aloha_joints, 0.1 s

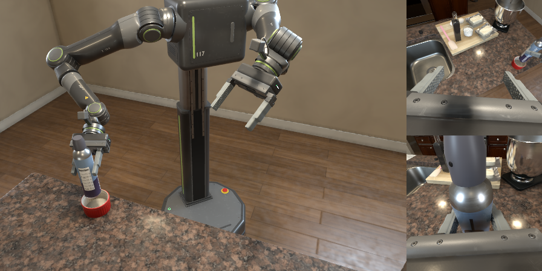R joints -30 67 116 -15 -40 -91, 423 -570 1089, 83 -39 -40, -42 -91 0, 51. L joints 79 -14 50 40 -83 145, 665 -212 1330, 20 -74 -64, -97 -26 0, 110. Torso joints 890. Camera 1244 -541 1726, -75 33 -57, 40 92 0
[1.375, -0.241, 0.872, 0.705, -1.440, 2.537, 1.00, -0.530, 1.164, 2.028, -0.268, -0.697, -1.583, 0.46, 0.890]

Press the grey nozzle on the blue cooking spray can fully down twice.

[1.367, -0.242, 0.893, 0.701, -1.452, 2.544, 1.00, -0.530, 1.165, 2.030, -0.268, -0.699, -1.582, 0.38, 0.890]
